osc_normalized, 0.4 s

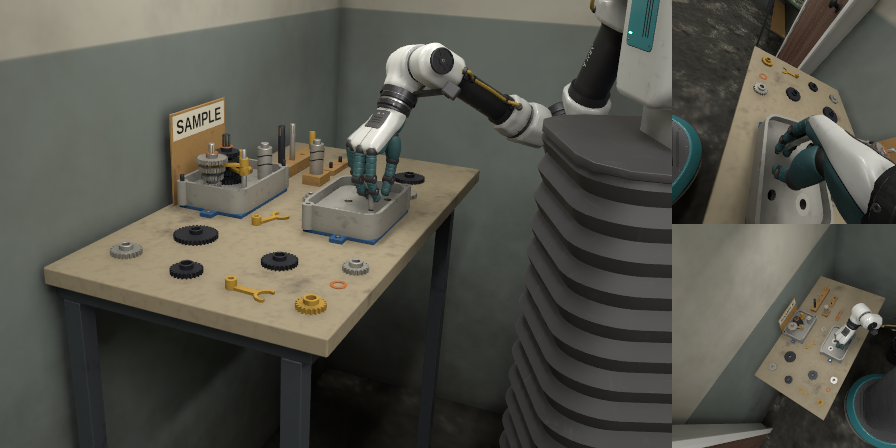R 385 -231 865, -7 1 -100, 70 71 -4, 17, tips 15 31 125, 24 63 125, 6 63 125, -10 40 66, -21 39 60. Base. Camera 461 963 1261, 0 -93 -36, -100 -1 4

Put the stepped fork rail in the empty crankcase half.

[0.025, 0.000, 0.002, -0.002, 0.198, 0.005, 0.69, 0.000, 0.000, 0.000, 0.000, 0.000, 0.000, 0.000, 0.000, 0.000, 0.000, 0.000, 0.000, 0.000, 0.000, 0.000, 0.000, 0.000, 0.000]
